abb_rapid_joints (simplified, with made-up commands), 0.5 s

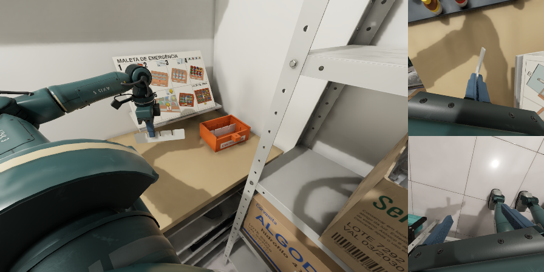R joints -58 4 8 81 -158 25 -39, -104 -301 478, -1 0 -100, -31 95 0, 110. L joints 80 107 -72 108 -85 97 -31, 277 540 992, -1 0 -100, 55 84 0, 2. Torso joints 370. Base. Head 46 35. Camera 91 63 1315, 57 58 -58, 72 -70 0
T_ROB_R: MoveAbsJ [-58.2,3.9,8.5,81.2,-158.1,25.4,-39.4], v10, fine, tool0;
T_ROB_R: g_MoveTo 110.0;
T_ROB_L: MoveAbsJ [79.7,106.9,-72.3,108.4,-84.7,97.0,-30.9], v10, fine, tool0;
T_ROB_L: g_MoveTo 1.7;
Set_torso [370.2];
Set_base [0.0,0.0,0.0];
Set_head [45.8,35.4];

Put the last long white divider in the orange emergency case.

T_ROB_R: MoveAbsJ [-58.2,3.9,8.5,81.1,-158.1,25.3,-39.5], v10, fine, tool0;
T_ROB_L: MoveAbsJ [79.2,78.3,-67.3,90.0,-92.3,102.1,-13.8], v400, fine, tool0;
T_ROB_L: g_MoveTo 0.0;
Set_head [45.6,35.4];
